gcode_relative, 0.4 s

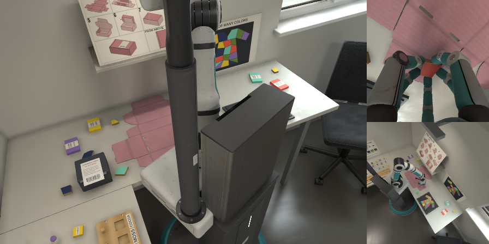R 322 -230 847, 0 1 -100, 79 -61 0, 32, tips 0 -23 146, 24 -8 146, 15 19 146, -15 20 146, -21 -7 146. Base. Camera -348 437 1688, 56 -48 -68, -69 -72 -6

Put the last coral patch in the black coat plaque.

G91 G1 X-51.1 Y-102.5 Z-1.0 A0.0 B-0.2 C-2.0 S16.8
